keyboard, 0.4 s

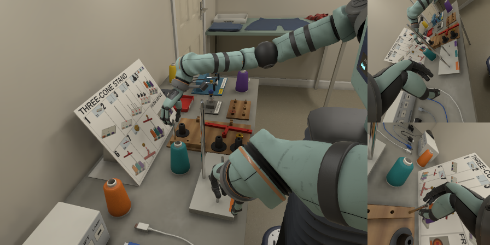R -70 477 729, 0 100 0, -78 0 -62, 20, tips 13 23 104, 20 56 105, 6 56 105. L 58 386 302, 1 100 0, 41 0 -91, 32, tips 13 -17 105, 20 -62 106, 5 -62 105. Base. Camera 587, -4 55 83, 100 7 0

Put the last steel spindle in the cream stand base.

R> f39
